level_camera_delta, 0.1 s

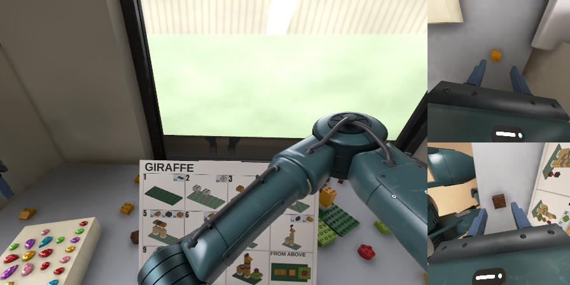R -47 442 85, -1 100 1, -18 -1 98, 51. L -631 392 358, 0 100 0, -100 0 9, 52. Base. Camera 1255, 0 52 86, 100 0 0

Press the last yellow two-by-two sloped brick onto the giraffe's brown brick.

R500500500 L500506501 B500500500
